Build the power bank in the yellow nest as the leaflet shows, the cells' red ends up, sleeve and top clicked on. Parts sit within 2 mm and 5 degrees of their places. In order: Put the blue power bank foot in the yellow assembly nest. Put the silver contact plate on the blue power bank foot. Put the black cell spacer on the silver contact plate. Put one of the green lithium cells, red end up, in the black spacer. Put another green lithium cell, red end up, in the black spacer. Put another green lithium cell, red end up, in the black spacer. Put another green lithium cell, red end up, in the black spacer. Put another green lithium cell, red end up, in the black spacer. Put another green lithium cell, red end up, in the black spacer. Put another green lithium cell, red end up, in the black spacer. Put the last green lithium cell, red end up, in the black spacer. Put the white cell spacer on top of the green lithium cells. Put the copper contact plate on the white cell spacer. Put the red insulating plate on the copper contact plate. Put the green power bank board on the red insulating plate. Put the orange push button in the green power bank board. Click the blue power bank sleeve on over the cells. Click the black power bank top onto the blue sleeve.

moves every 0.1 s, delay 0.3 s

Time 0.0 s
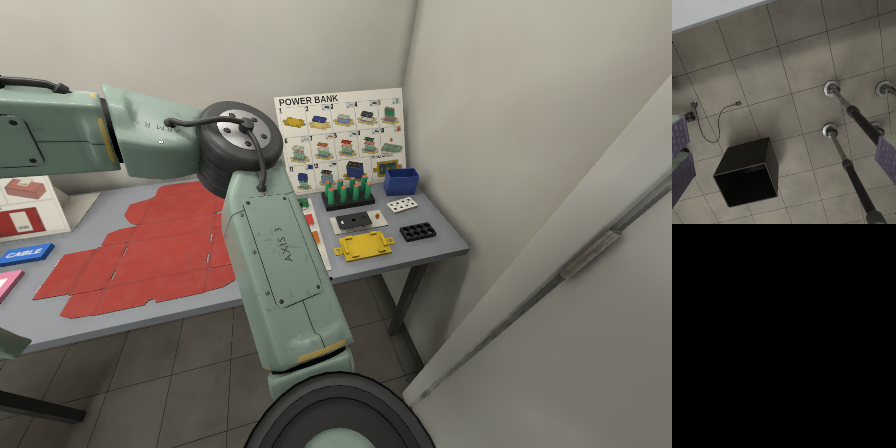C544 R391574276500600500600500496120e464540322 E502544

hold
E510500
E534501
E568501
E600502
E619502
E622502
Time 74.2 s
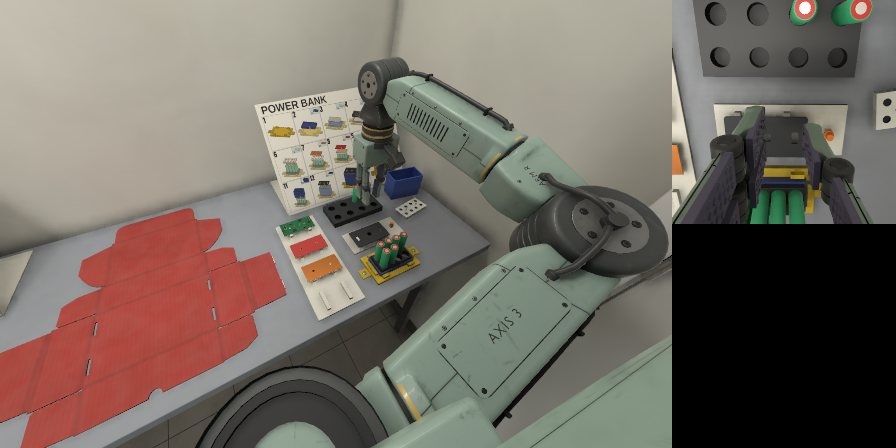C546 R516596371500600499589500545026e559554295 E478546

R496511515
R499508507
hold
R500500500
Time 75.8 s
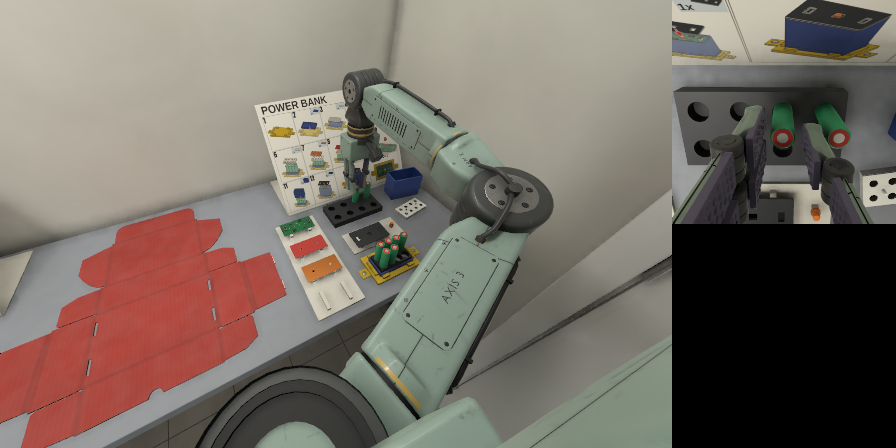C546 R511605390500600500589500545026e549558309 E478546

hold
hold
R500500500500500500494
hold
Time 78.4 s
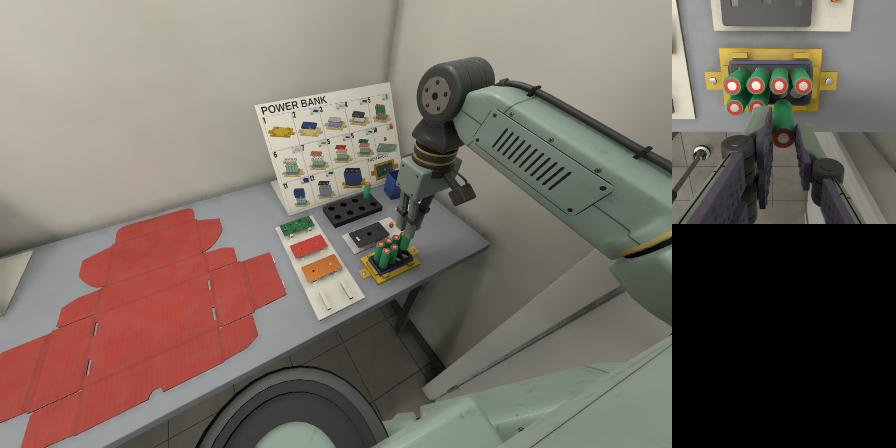C546 R533591334501600500589500545016e572551256 E478546

hold
R500500500
hold
hold
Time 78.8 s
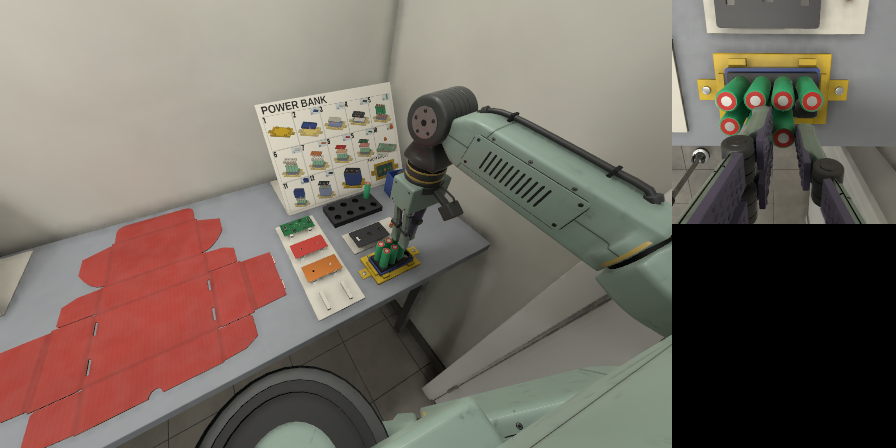C546 R532598335500600500589500545016e573553256 E478546

R500501500
R500503500501501499500
R500504500
R501504500
R501505500
R500505500
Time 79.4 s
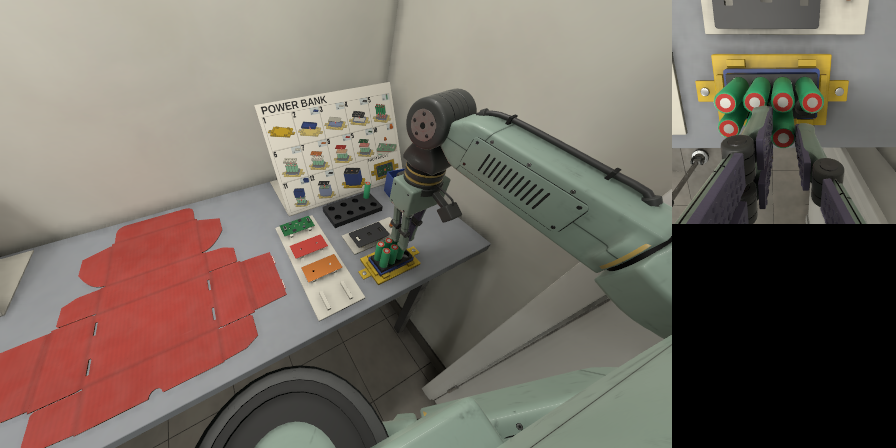C546 R532599335501600501590499544016e573553256 E478546

R500504500
hold
hold
hold
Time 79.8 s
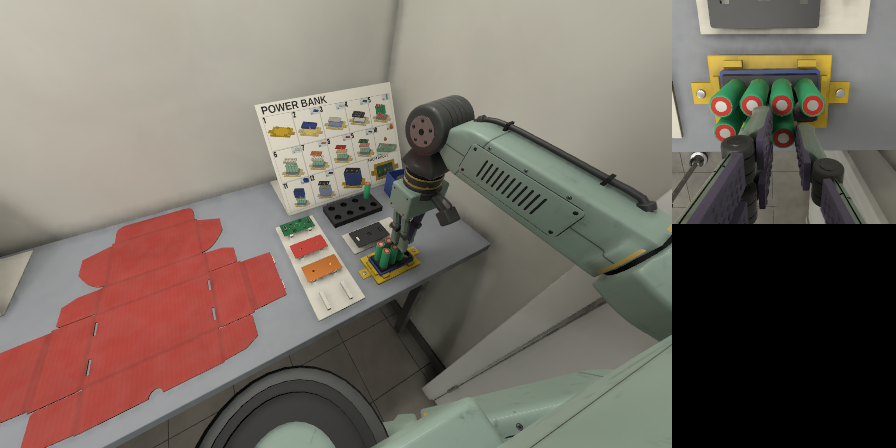C546 R532601335501600501590499544016e574555256 E478546

R500500500500500500510
R500500500500500500507
hold
hold
hold
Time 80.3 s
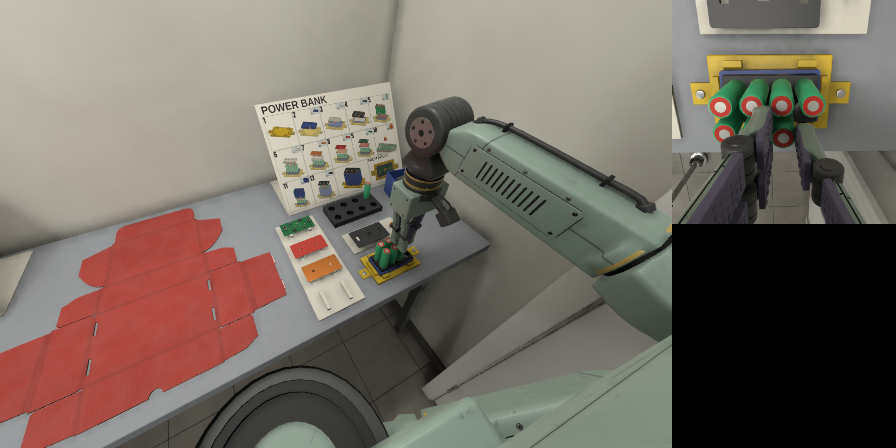C546 R532601335501600501590499544018e574555256 E478546

hold
R498491506500500500503
R496483515
R493486530e491489530
R490494543e488491541
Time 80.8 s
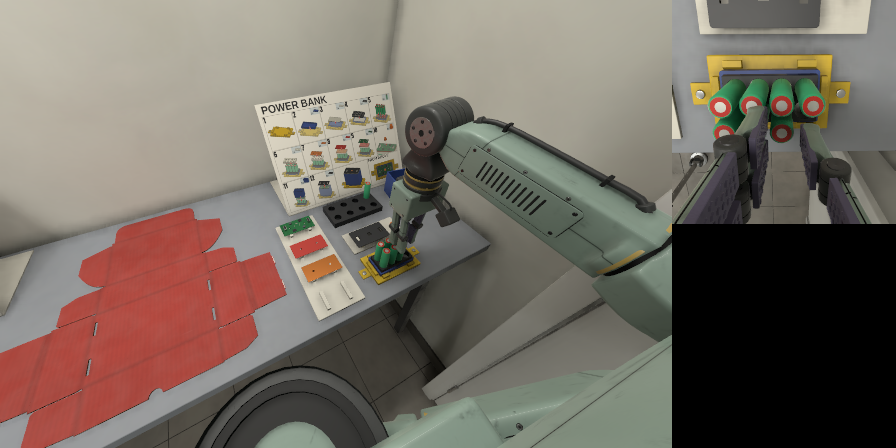C546 R532601335501600501590499544023e574555256 E478546

R489500550e485495547
R488501552500499500500e483499547
R488501554e480501548
R488502553e477502546
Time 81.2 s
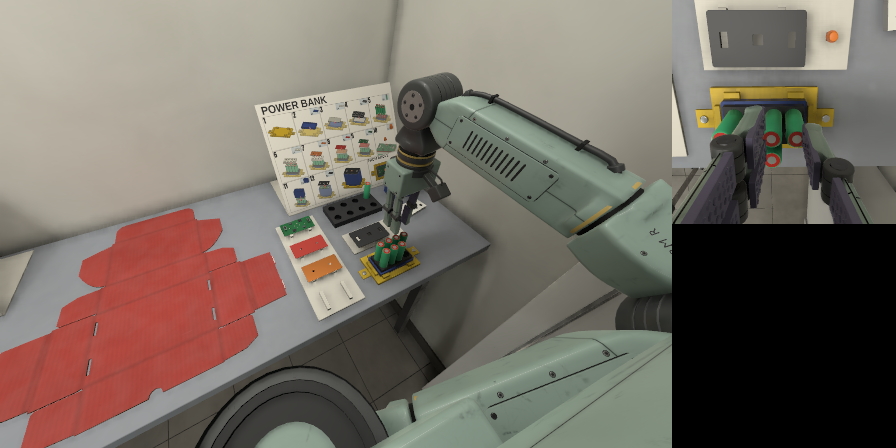C546 R530596344501600500590499544026e570551268 E478546

R488502554501500500500e474503545
R488502553e471504544
R489503547501500500500e472505538
R491505539e475506531
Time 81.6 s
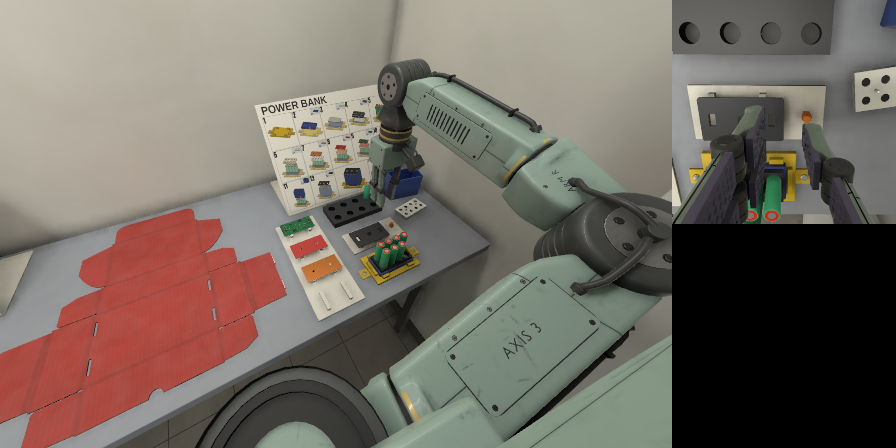C546 R526596367501600499589500545026e562551289 E478546

R494509528e483506520
R497512516
R499508507
hold
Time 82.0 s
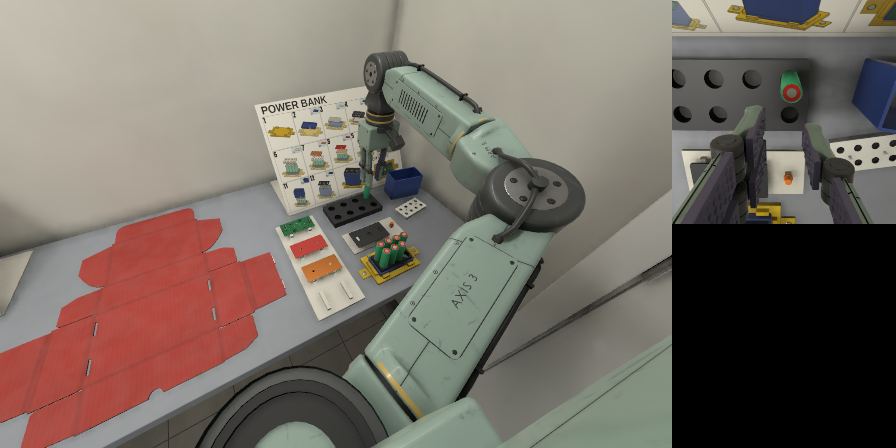C546 R520597390500600499589500545026e550553306 E478546

hold
R500500500
R500501500
R500506500
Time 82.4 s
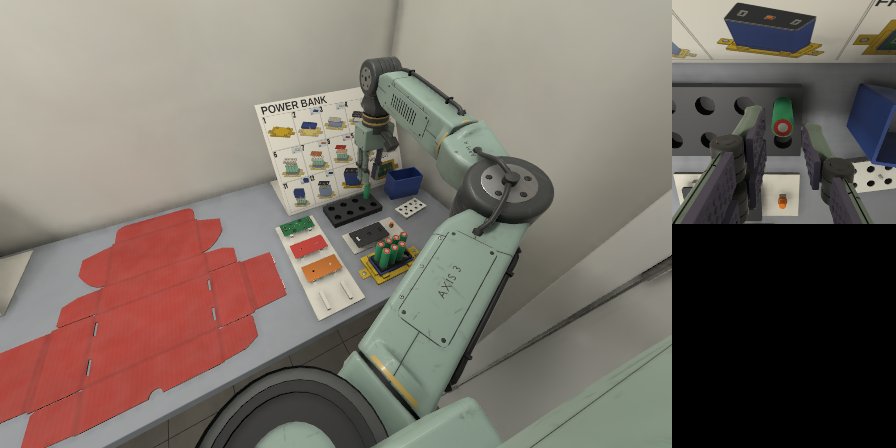C546 R520601394500600500589500545026e547555309 E478546

R500511500
R500511500
R500508500
hold
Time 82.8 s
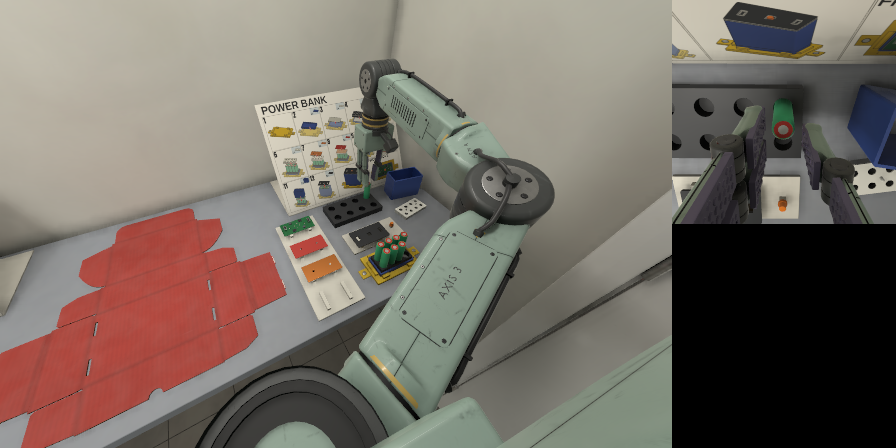C546 R519602394500600500589500545026e547555309 E478546

hold
R501500500500500500486
hold
R500500500
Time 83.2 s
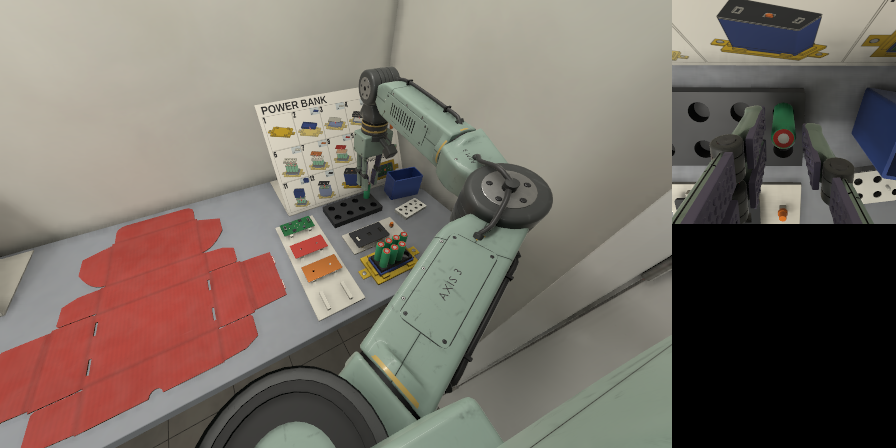C546 R519605394500600500589500545026e548557309 E478546

hold
hold
hold
R500500500500500500494
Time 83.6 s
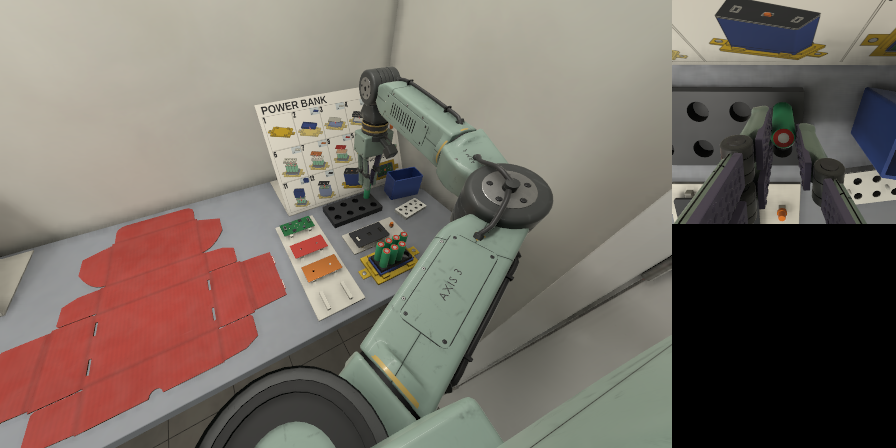C546 R520605394500600500589500545016e548557309 E478546

hold
hold
hold
hold
R500490500
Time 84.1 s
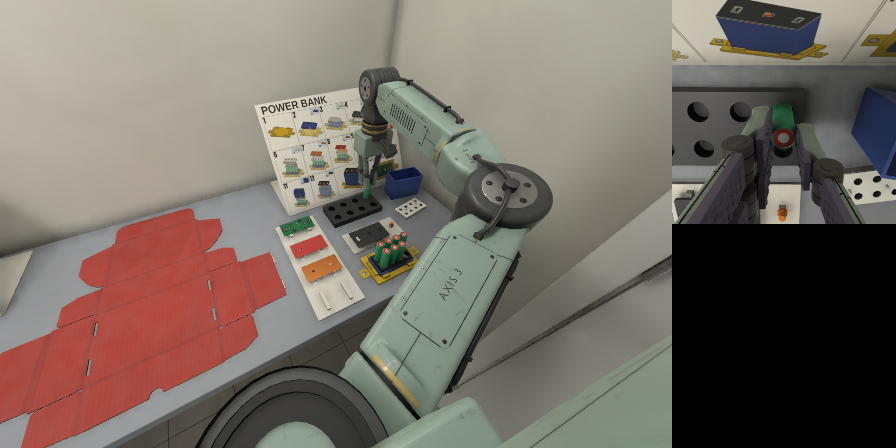C546 R520605394500600500589500545016e548557309 E478546

R501481497
R505478485e507487487
R510480471e518486475
R514482460e525488466
R516484453e528490459
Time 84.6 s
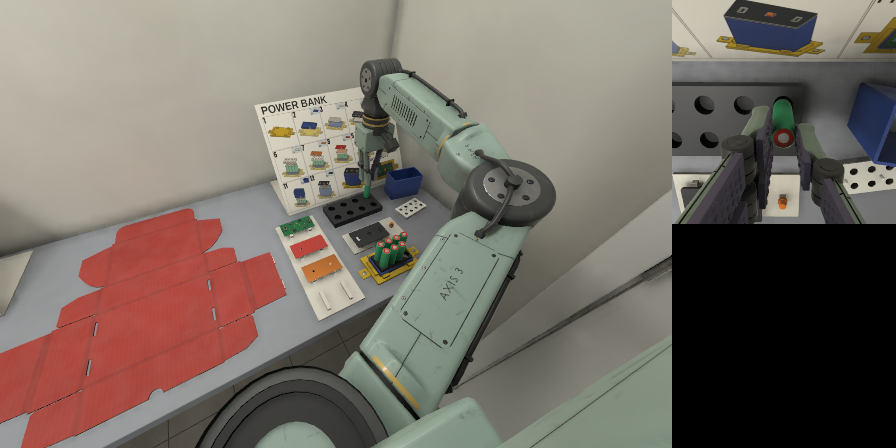C546 R520600393500600500589500545016e548556309 E478546

R517486452e526492457
R517485451e523492456
R517485451e520493456
R517485450e518495454
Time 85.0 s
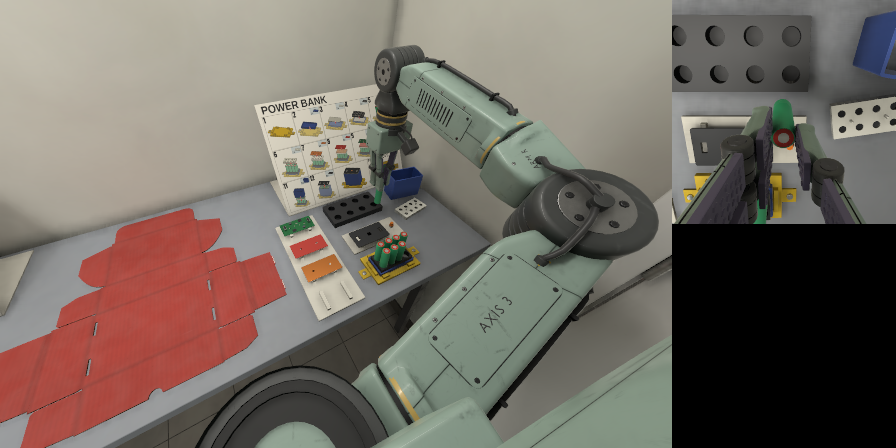C546 R526592375501600501589499545016e558550295 E478546

R517486450e515496453
R517489452e513499454
R515500458499500500500e511503459
R512512466
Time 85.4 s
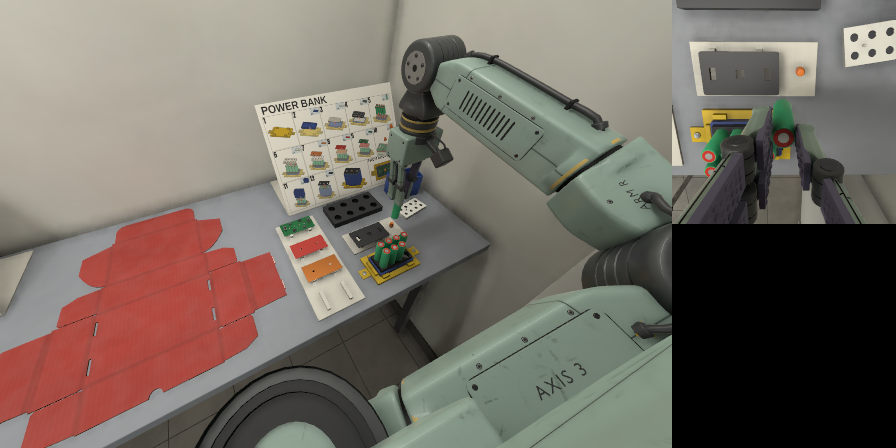C546 R533586354501600501589499545016e567547275 E478546

R504524481
R499531494
R497527501
R497519501
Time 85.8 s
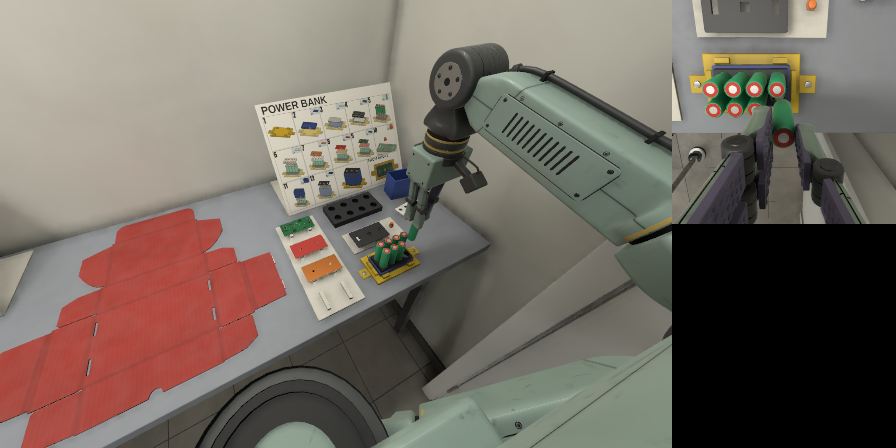C546 R539588337501600501589499545016e571548257 E478546

R498509500e500500499
Re499497499
hold
hold
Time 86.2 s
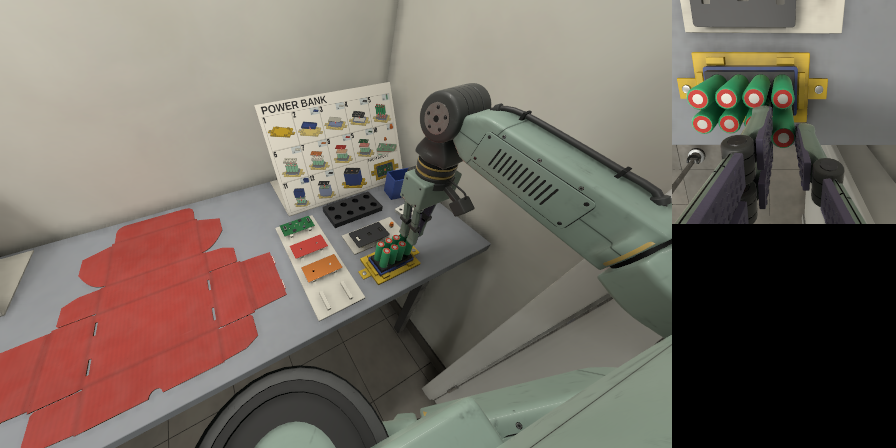C546 R537598337501600500589499545016e574554256 E478546

R500501500
R500502500501501499500
R500503500
R500504500500500500500
R500505500
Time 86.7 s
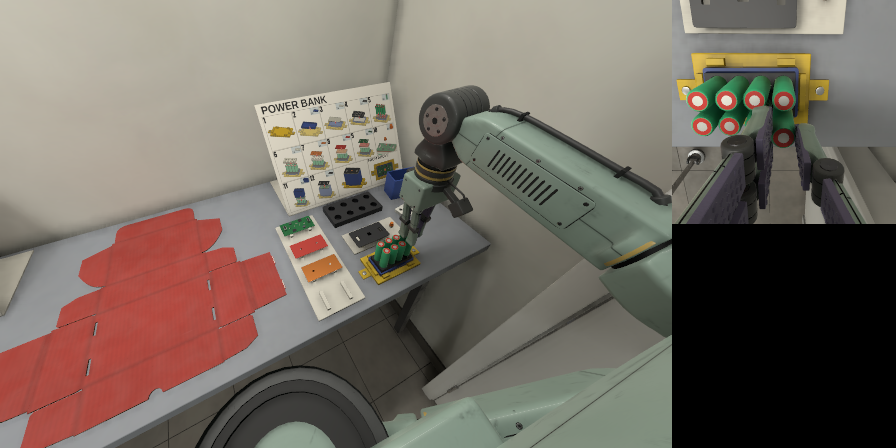C546 R537598337501600500589499545016e573554256 E478546

R500505500
R500503500
hold
hold
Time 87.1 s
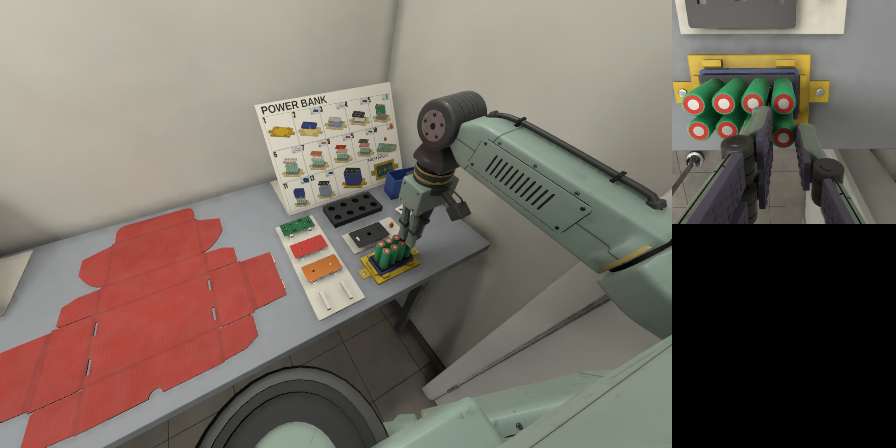C546 R537600337501600501590499544016e574555256 E478546

R500500500500500500510
R500500500500500500507
hold
hold
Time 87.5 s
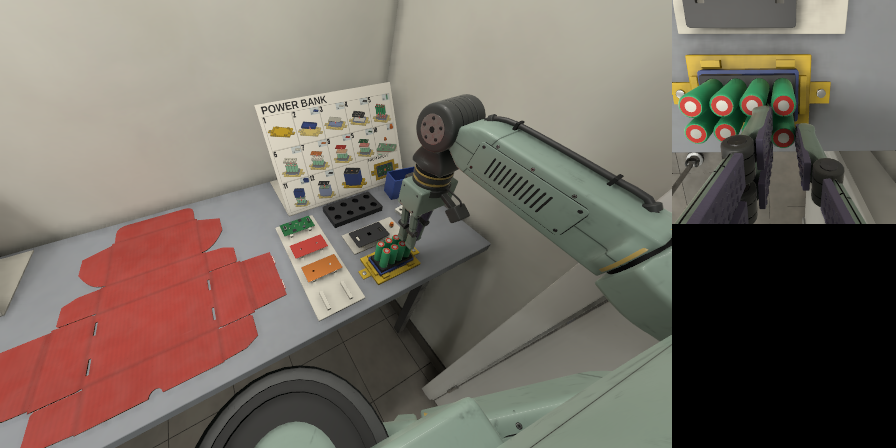C546 R537601337501600501590499544016e574555256 E478546

hold
hold
hold
R501491505500500500540
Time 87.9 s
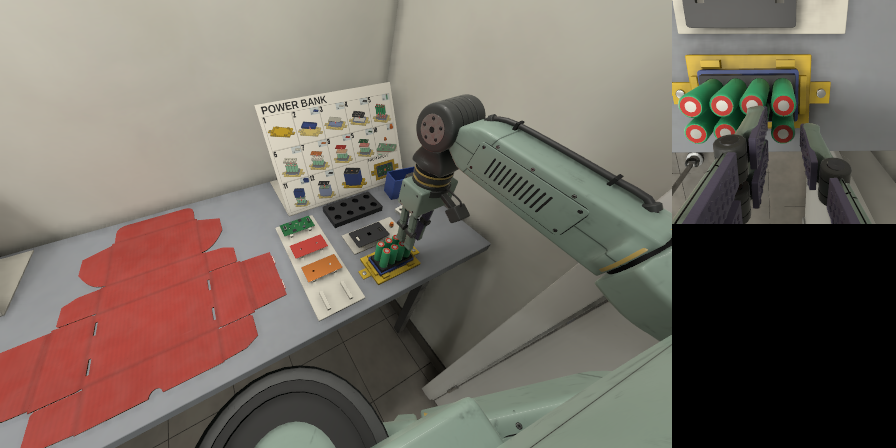C546 R537601337501600501590499544023e574555256 E478546

R504484511500499500540
R508488524500497500540
R511497537500496500540e494498530
R513506543500496500540e493503535
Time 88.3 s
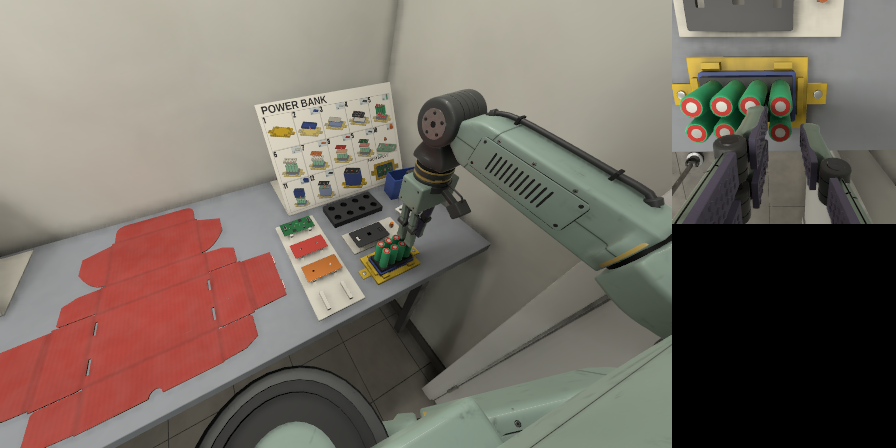C546 R538598339501600501589499545024e574555256 E478546

R513511545500495500540e492507537
R513517544500495500540e491509536
R513521544500496500539
R513523542501496500500
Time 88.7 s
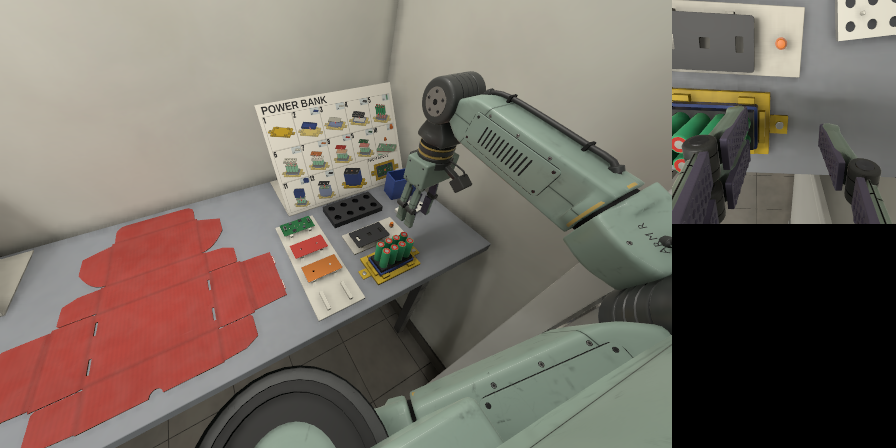C546 R543598354500600500587499550055e571554268 E478546

R513524541501496500500
R511522536501496499500
R509519530501497499500
R506516519501498499500e493506513
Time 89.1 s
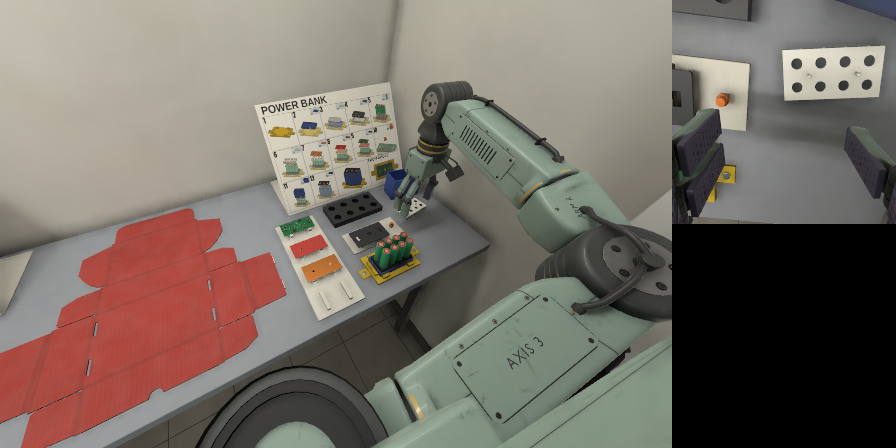C546 R549607372499600500583501555090e567559284 E478546

R503515509
hold
R500503500
R500500500
